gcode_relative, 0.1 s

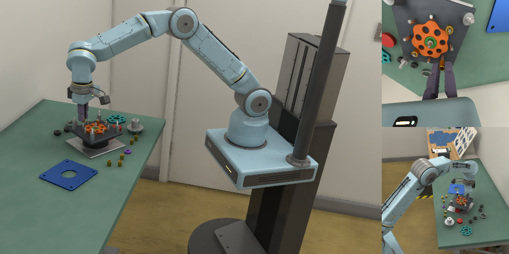R 676 18 101, 0 0 -100, 61 79 0, 11. Base. Camera 825 1254 692, -35 -83 -44, -93 34 11

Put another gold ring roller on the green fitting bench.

G91 G1 X-0.7 Y2.4 Z6.1 A0.0 B0.0 C0.0 S8.0
